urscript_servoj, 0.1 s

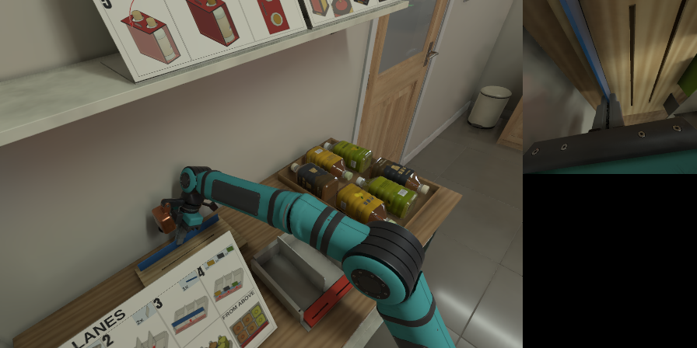R joints 8 27 74 32 74 -89, 957 -19 48, 19 48 -86, -95 31 -3, 2. Camera 392 309 769, 43 -65 -63, -86 -50 -7
servoj([0.1467, 0.4771, 1.2889, 0.5511, 1.2848, -1.5518])
rq_move(250)

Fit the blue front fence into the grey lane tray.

servoj([0.1478, 0.4677, 1.2460, 0.5438, 1.3297, -1.5246])
rq_move(255)
